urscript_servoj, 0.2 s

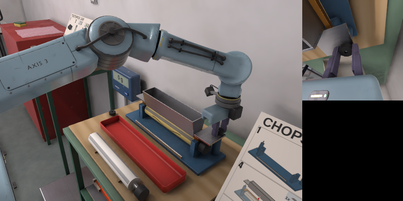R joints -1 73 -45 50 21 84 37, 735 -172 116, 0 0 -100, 100 -9 0, 26. Torso joints 580. Base. Camera 213 -495 533, 53 69 -49, 79 -61 1
servoj([-0.0164, 1.2667, -0.7829, 0.8653, 0.3668, 1.4741, 0.6447])
rq_move(164)
set_torso([0.580])
set_base([0.000, 0.000, 0.0000])

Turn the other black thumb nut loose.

servoj([0.0057, 1.2316, -0.6638, 0.8827, 0.2702, 1.4201, 0.2294])
rq_move(255)
